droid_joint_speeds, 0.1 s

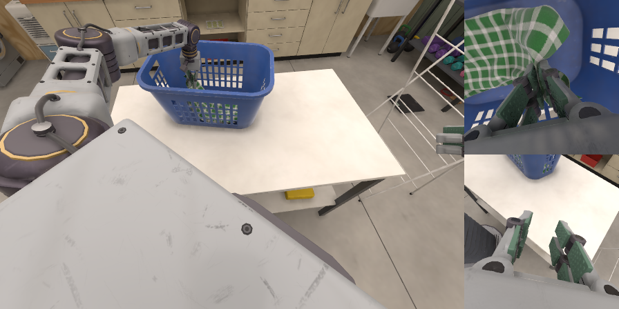R joints 69 62 -64 94 -62 67 -45, 623 -216 384, 14 72 -68, 95 -30 -13, 40. L joints 75 65 -91 57 87 -74 -149, 588 677 167, -2 10 -99, -61 79 9, 5. Torso joints 497. Camera 82 44 748, 42 33 -85, 61 -79 0

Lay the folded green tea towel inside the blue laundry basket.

[0.00, 0.00, 0.00, 0.00, 0.00, 0.00, 0.00, 0.64, -0.19, -0.01, -0.02, -0.20, -0.02, 0.17, -0.11, 1.00, 0.000]
